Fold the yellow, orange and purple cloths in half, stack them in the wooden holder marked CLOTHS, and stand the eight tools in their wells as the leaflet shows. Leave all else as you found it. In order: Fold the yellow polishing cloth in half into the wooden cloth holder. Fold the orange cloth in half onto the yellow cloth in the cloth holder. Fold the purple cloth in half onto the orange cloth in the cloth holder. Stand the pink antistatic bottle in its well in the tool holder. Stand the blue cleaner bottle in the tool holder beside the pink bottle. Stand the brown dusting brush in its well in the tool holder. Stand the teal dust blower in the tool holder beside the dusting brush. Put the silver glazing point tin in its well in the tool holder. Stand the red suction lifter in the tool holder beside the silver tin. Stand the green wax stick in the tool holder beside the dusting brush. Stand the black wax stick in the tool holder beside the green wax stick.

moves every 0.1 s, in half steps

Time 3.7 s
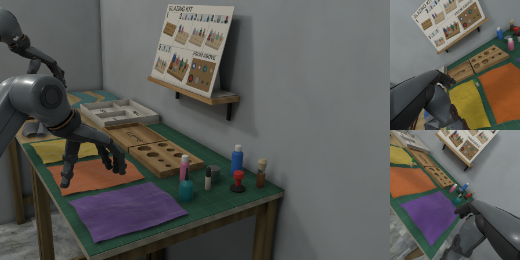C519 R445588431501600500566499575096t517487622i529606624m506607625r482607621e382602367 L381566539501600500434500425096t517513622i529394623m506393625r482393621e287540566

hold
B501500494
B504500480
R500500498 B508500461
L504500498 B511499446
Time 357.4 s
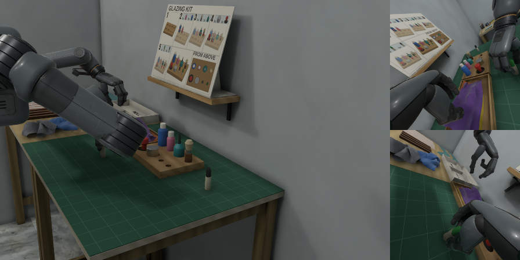C519 R421622559500600500516500599027t517524624i525569625m506567625r487540567e459575454 L422597615525597491410526535028t517476623i526431625m506431624r487460566e306567601

Rt500505500i500495500m500494500
Rt500505500i500495500m500494500
Ri500495500m500494500
Rt500505500i500495500m500494500
Rt500505500i500495500m500494500
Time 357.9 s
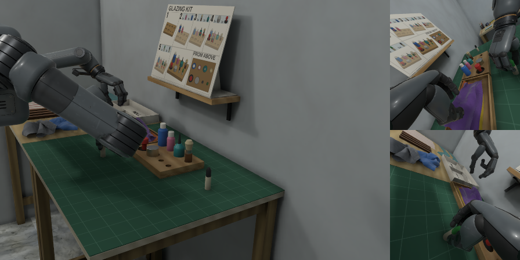C519 R421622559500600500516500599014t517530624i525562625m506560625r487540567e459575454 L422597615525597491410526535028t517476623i526431625m506431624r487460566e306567601

Rt500503500i500495500m500497500
Rt500500499i500495500m500500499
Rt500500499i499495500m500500499
hold
Rt500508499i500499499m500496499r500500499
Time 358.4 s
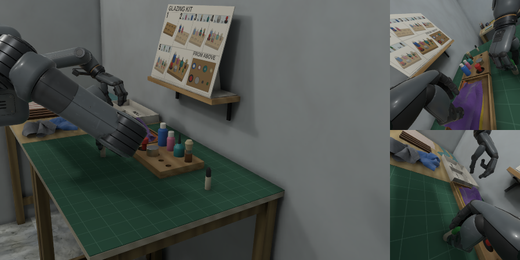C519 R421622559500600500516500599012t517529624i524556625m506559625r487540567e459575454 L422597615525597491410526535028t517476623i526431625m506431624r487460566e306567601

Rt501509499m500495499r500500497
Rm500496499
Ri500498499r500500497
Rt500506498r500500497
Ri500497499
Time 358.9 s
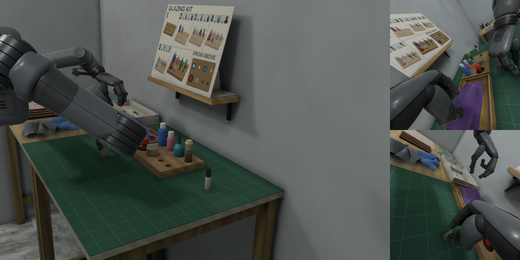C519 R421621559500600500516500599010t517531624i524558625m506559625r487540562e459575454 L422597615525597491410526535028t517476623i526431625m506431624r487460566e306567601

Rm500495498r500501498
R500498498r500501498
R500492498
R504482496t500507499
R507474495
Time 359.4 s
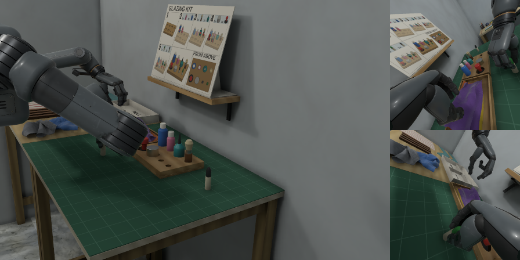C519 R422619559500600500516500599010t517531624i524558624m506558625r487541560e460574454 L422597615525597491410526535028t517476623i526431625m506431624r487460566e306567601

R513470489t500507498r500500499
R520470480
R529474471500500502500
R538476464t500507498
R547478459r500501499
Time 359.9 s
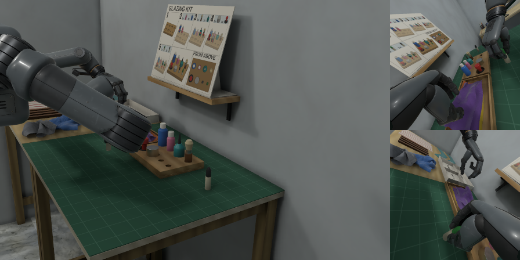C519 R430611552499600500516500599010t517531624i524558624m506559625r487541559e463568446 L422597615525597491410526535028t517476623i526431625m506431624r487460566e306567601

R551482455t500508498m500495497
R551486453i500497499e507458436
R551490453e503456440
R553492458e498458443
R553494460e496458447
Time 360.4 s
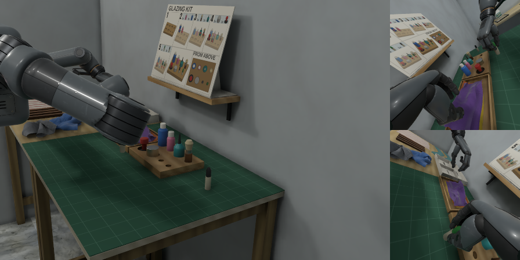C519 R444608540499600500515500599010t517531624i524557624m506558625r487542558e464558429 L422596615525597491410526535028t517476623i526431625m506431624r487460566e306567601

R553496462
R555498462
R558498464
R560498466500498500500
R559498472
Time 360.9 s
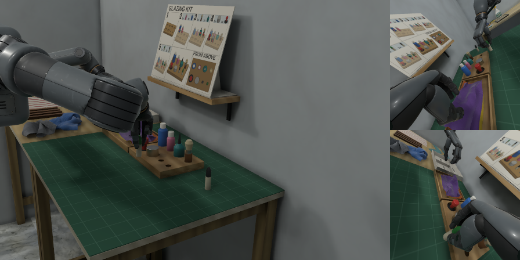C519 R460607530499600500515500599010t517531624i524557624m506558625r487542558e462547418 L422596615525597491410526535028t517476623i526431625m506431624r487460566e306567601

R557498478
R558500486
R563504493
R562508501
R558512506
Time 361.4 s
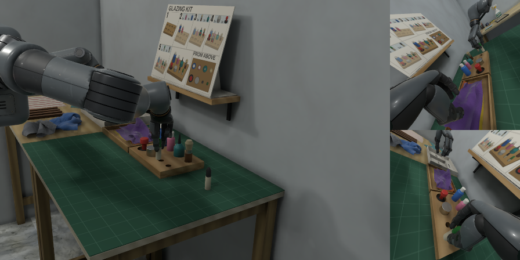C519 R476608528499600500515500599010t517531624i524557624m506558625r487542558e462542417 L422596615525597491410526535028t517476623i526431625m506431624r487460566e306567601

R547514509
R533518510
R519518508
R509514505
R504510502
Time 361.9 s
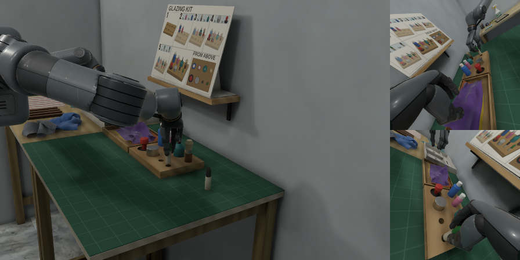C519 R483613530499600500515500599010t517531624i524557624m506558625r487542558e464545421 L422597615524597491410526535028t517476623i526431625m506431624r487460566e306567601

R500506500
R500504500
hold
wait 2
R500502500
R500504500
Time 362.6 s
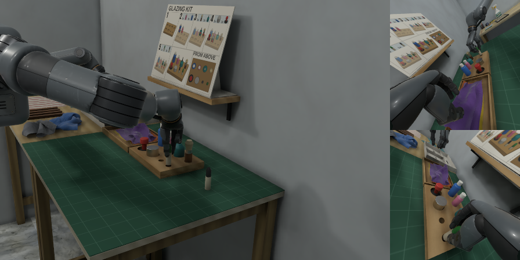C519 R483614531499600500515500599010t517531624i524557624m506558625r487542558e464546421 L422597615525597491410526535028t517476623i526431625m506431624r487460566e306567601

R500506500
R500508500
R500510500
R498512500
R498514500
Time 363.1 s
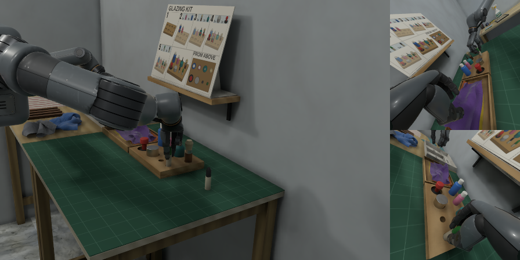C519 R483616531499600500515500599010t517531624i524557624m506558625r487542558e464547421 L422597615525597491410526535028t517476623i526431625m506431624r487460566e306567601

R500514500
R500512498
R500510498
R500508500
R500506500
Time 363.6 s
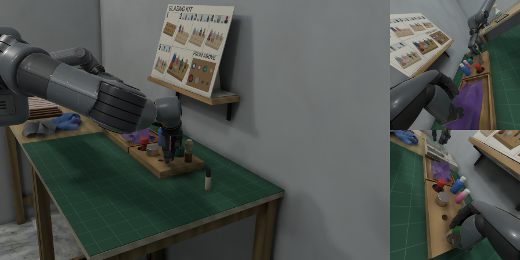C519 R483619531499600500515500599010t517531624i524557624m506558625r487542558e464549422 L422597615525597491410526535028t517476623i526431625m506431624r487460566e306567601

hold
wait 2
Rt499504499i500499500m500497499
Rt499500500i500500501m500500501
R500504498t500499500i500501500m500501500
Rt500498500i500502500m500502500
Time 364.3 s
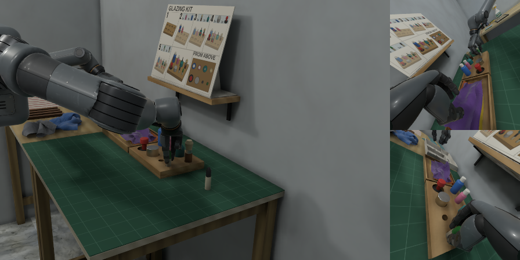C519 R483619530499600500515500599012t517530624i524558625m506559625r487542558e464549421 L422596615525597491410526535028t517476623i526431625m506431624r487460566e306567601

Rt500498500i500503499m500502499
Rt500497500i500503500m500503500
R500498500500498500500t500493500i501510500m500510500r500499503
Rt500492500i501511500m500511500r500499505
Rt500495500r500499505
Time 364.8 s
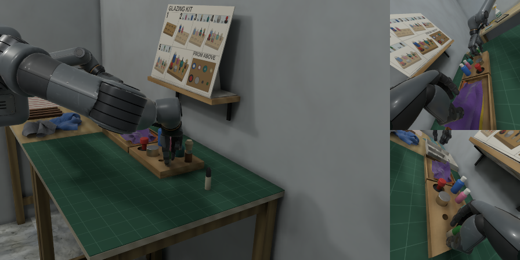C519 R483620530499600500514500599027t517524624i525567624m506568625r487541561e464549422 L422597615525597491410526535028t517476623i526431625m506431624r487460566e306567601

Ri500505500r500499505
hold
Rr500499503
hold
R498500498r500500501
hold
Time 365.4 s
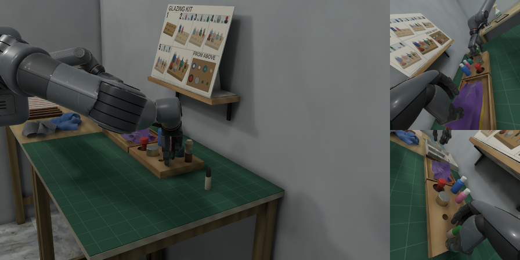C519 R483619530499600500514500599034t517521624i526572624m506572624r487540567e464549421 L422597615525597491410526535028t517476623i526431625m506431624r487460566e306567601

hold
R500500498
hold
R500496498
R500492498
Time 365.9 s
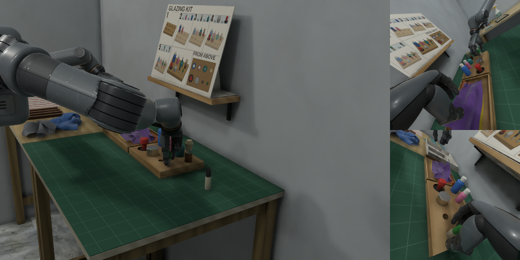C519 R483619530499600500514500599034t517521624i526572624m506572624r487540567e463548421 L422597615524597491410526535028t517476623i526431625m506431624r487460566e306567601

R500480500
R500468500e502478496
R500456498500502500500e501468490
R501446492498504498500
R506446487498508496500
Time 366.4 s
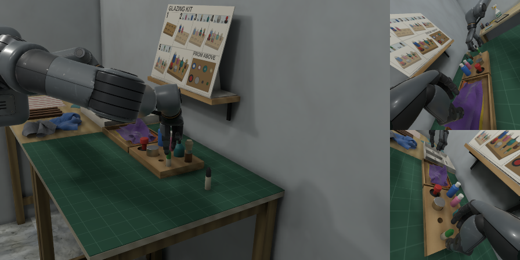C519 R483608529501600500516500599034t517521624i526572624m506572624r487540567e464542419 L422597615524597491410526535028t517476623i526431625m506431624r487460566e306567601

R510462479498514496500
R519478470498518496500
R530488461498520496500
R541496456498522496500
R547498455498524496500
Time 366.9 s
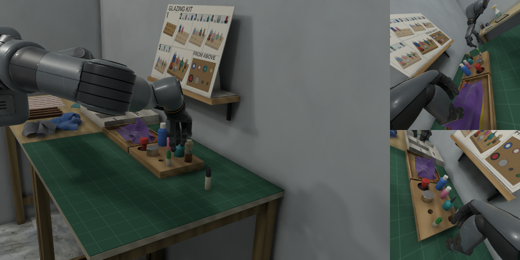C519 R491603519504600498534500594034t517521624i526572624m506572624r487540567e460537412 L422597615525597491410526535028t517476623i526431625m506431624r487460566e306567601

R549498453498526496500
R549500455498526496500
R551502459498524496500
R552504464496522496500
R552506470496522496500
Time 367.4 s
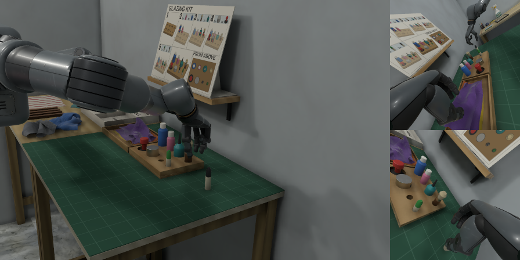C519 R506604508507600495554500584034t517521624i526572624m506572624r487540567e457535408 L422596615525597491410526535028t517476623i526431625m506431624r487460566e306567601

R551508472496522496500
R545514477498518498500
R534520484500514498500
R521520490500508500500
R513516495500504500500
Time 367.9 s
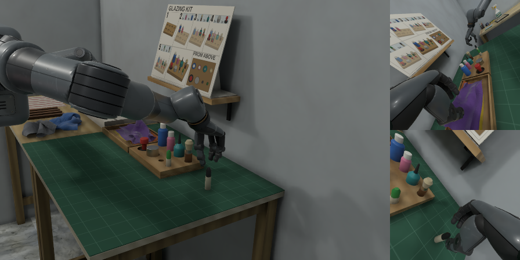C519 R515608503508599493565500576034t517521624i526572624m506572624r487540567e458538409 L422597615525597491410526535028t517476623i526431625m506431624r487460566e306567601

R506512499
R500510498
hold
hold
hold
R500508500
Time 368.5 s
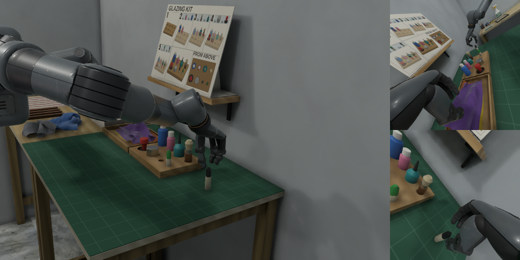C519 R516610503508599493565500576034t517521624i526572624m506572624r487540567e458539409 L422597615525597491410526535028t517476623i526431625m506431624r487460566e306567601

R498516500
R498524500500502500500
R498528500
R498532500e503512506
R500530500
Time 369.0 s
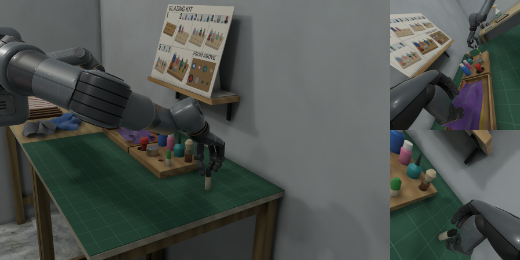C519 R515616503508599493566500575034t517521624i526572624m506572624r487540567e458542410 L422597615525597491410526535028t517476623i526431625m506431624r487460566e306567601

R500526500
R498522500
R500510500
hold
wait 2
Rt500506500i500496500m500495500
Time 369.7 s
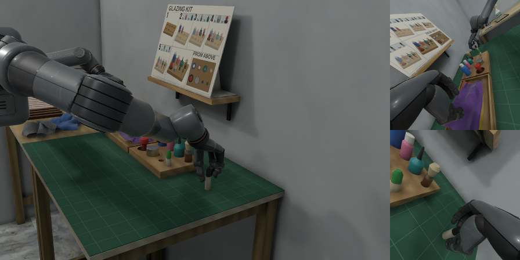C519 R515621503508599493566500575034t517521624i526572624m506572624r487540567e458545411 L422597615525597491410526535028t517476623i526431625m506431624r487460566e306567601

hold
Rt500506500i500496500m500495500
Rt500505500i500496500m500495500
Rt500504500i500496500m500495500
Rt500505500i500496500m500495500
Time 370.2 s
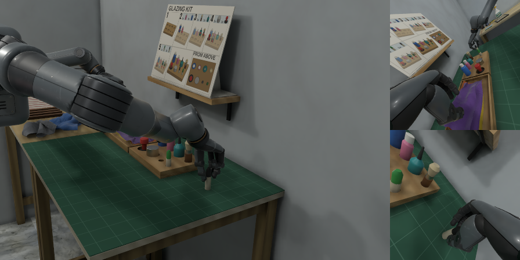C519 R515621503508599493566500575019t517529624i525566624m506564625r487540567e458545411 L422597615525597491410526535028t517476623i526431625m506431624r487460566e306567601

Rt500505500i500496500m500495500
Rt500505500i500496500m500495500
Rt500500499i500496500m500499500
Rt500500499i500495500m500500499
Ri500495500
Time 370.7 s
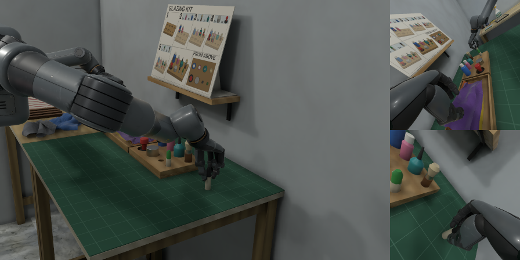C519 R515620503508599493566500575013t517531624i525560625m506561625r487540567e458545411 L422597615525597491410526535028t517476623i526431625m506431624r487460566e306567601

Rt500503500i500500499m500498500
Rt501508498i500499499m500496499r500500498
Rt501506499i500501500m500497500r500500497
Ri500499500
Ri500498499m500497499r500500497
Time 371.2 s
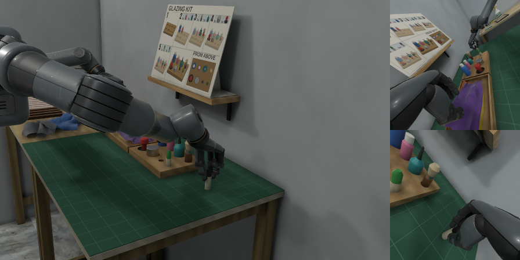C519 R515620503508599493566500575011t517533624i525560625m506561625r487540564e458545411 L422597615525597491410526535028t517476623i526431625m506431624r487460566e306567601

Rr500500497
hold
Rt500505499r500501498
R498498500
R498492500r500501498
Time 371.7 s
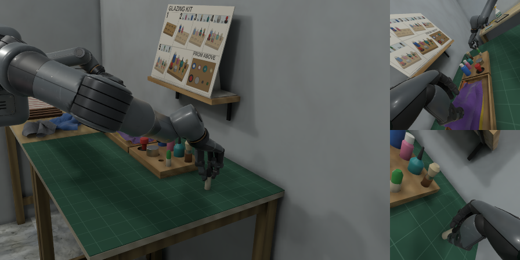C519 R515620503508599493566500575011t517533624i525560624m506560625r487541561e458544411 L422597615525597491410526535028t517476623i526431625m506431624r487460566e306567601

R496484502i500498500
R492474503t500506498m500496498
R483466504
R473464505
R461466508500502502500
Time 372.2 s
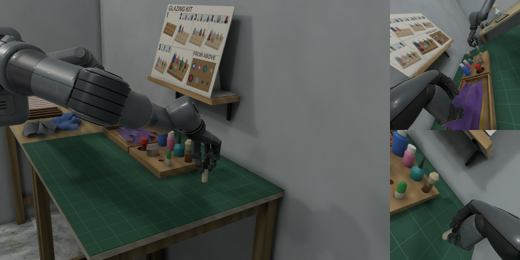C519 R512613504508599493566500575011t517533623i525560625m506560625r487541559e457541409 L422597615524597491410526535028t517476623i526431625m506431624r487460566e306567601

R449468510500504502500r500501499
R442470514500506500500
R438476517500508500500
R437482519500508500500
R439488521500508502500
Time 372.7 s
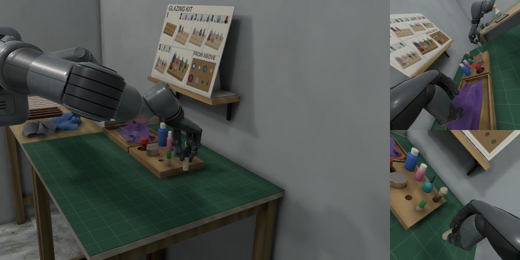C519 R496606508507599493570500571011t517533623i525560625m506560625r487542558e456539407 L422597615525597491410526535028t517476623i526431625m506431624r487460566e306567601

R443490526500508502500
R442492530500508500500
R442494534500508500500e515524524
R444494536500508500500
R451496541500508500500
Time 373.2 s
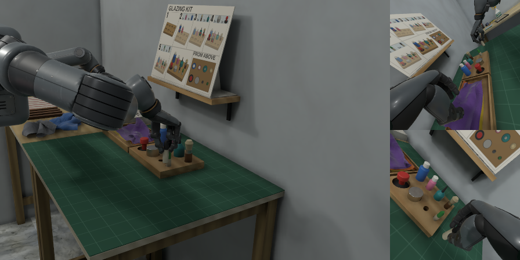C519 R480604516506600493576500565011t517533623i525560625m506560625r487542558e459545412 L422596615525597491410526535028t517476623i526431625m506431624r487460566e306567601

R456498547500508502500
R462502556498508502500
R465504563498508500500
R475506562500508498500
R486510553500508500500e513526564
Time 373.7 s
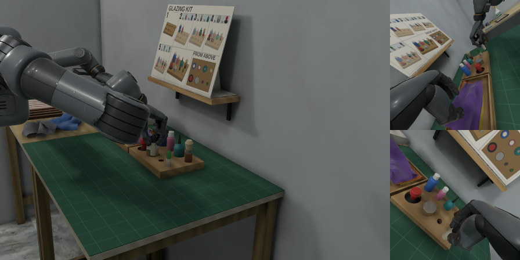C519 R470605531506600492581500559011t517533623i525560625m506560625r487542558e464557430 L422597615524597491410526535028t517476623i526431625m506431624r487460566e306567601

R505514545500506500500
R528518539500504500500
R535522532
R528524521
R515522510t499506498m500496498
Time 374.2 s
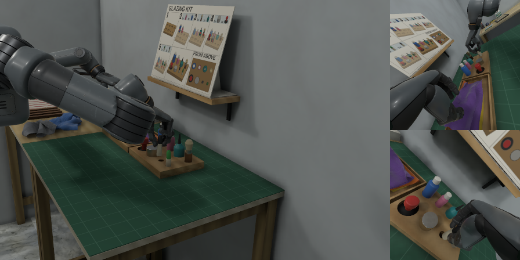C519 R475610540505599491583501556011t517533623i525560625m506560625r487542558e466561440 L422597615524597491410526535028t517476623i526431625m506431624r487460566e306567601

R508516505
R504510500
R500506500
R500504500
hold
